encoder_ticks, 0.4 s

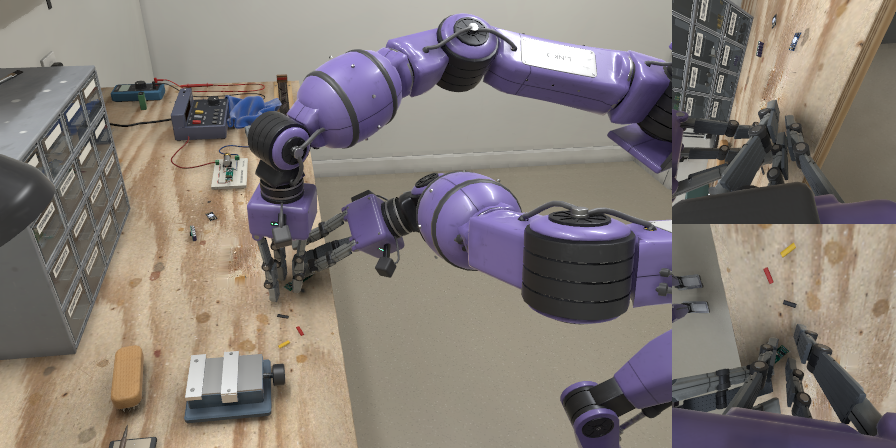R joints 133 44 -110 54 -61 76 -43, 764 -103 29, 0 0 -100, 96 -27 0, 19. L joints 122 33 -95 95 -153 68 -131, 729 -163 28, 83 -19 -52, -54 -51 -67, 5. Torso joints 332. Camera 762 587 599, -9 -82 -56, -99 11 0
3560,2546,792,2660,1358,2909,1558,19,3439,2422,962,3125,307,2818,554,5,332

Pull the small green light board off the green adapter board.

3550,2542,792,2656,1355,2901,1557,19,3433,2422,962,3120,308,2806,556,7,332
